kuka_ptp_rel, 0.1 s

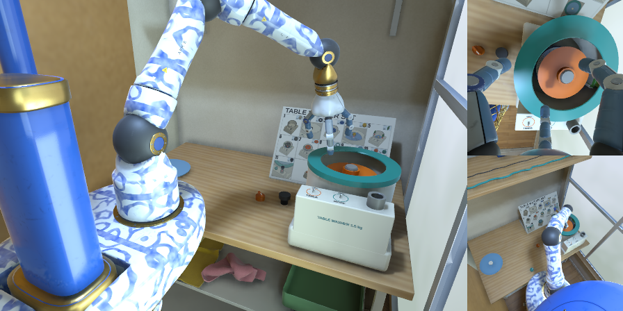R joints 6 31 -45 97 35 49 42, 482 -328 265, 25 -13 -96, -30 -95 5, 108, tips 0 -62 146, 54 31 147, -53 30 147. Torso joints 589. Base. Camera -396 -437 569, 83 40 -39, 43 -90 0

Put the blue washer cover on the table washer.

PTP_REL {A1 -4.86, A2 -4.29, A3 -0.17, A4 6.45, A5 -0.61, A6 -6.83, A7 1.19}
GRIP(90.9)
SET_thumb({thumb_x 0.0, thumb_y 1.2, thumb_z 0.0})
SET_index({index_x -2.5, index_y -1.4, index_z 0.0})
SET_middle({middle_x 2.5, middle_y -1.9, middle_z 0.0})
